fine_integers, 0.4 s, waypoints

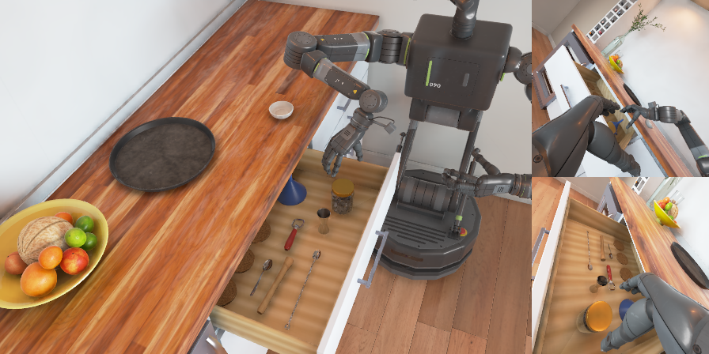R 477 -225 210, 0 0 -100, 83 -56 0, 96, tips 15 -10 124, 21 99 126, 4 104 125, -13 104 122, -28 102 103. L 450 101 303, -50 -87 0, -87 50 -1, 96, tips 15 12 123, 21 -106 124, 4 -106 125, -13 -107 122, -28 -104 102. Camera 1492 74 1254, -60 -35 -71, -42 90 -9
47664,-22535,21045,-27777,-14662,-23,9600,1478,-1018,12355,2087,9902,12628,395,10383,12507,-1252,10437,12170,-2844,10240,10335,44990,10086,30317,8121,-14150,8226,9600,1504,1199,12308,2108,-10566,12423,398,-10620,12530,-1253,-10690,12154,-2814,-10437,10222

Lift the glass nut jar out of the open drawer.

47631,-22509,10667,-29469,-10796,11,9600,1484,-1023,12315,2092,10356,12512,397,10365,12463,-1246,10450,12168,-2837,10286,10363,44991,10077,30316,8121,-14148,8225,9600,1503,1199,12308,2108,-10565,12424,398,-10619,12530,-1253,-10689,12154,-2814,-10437,10222
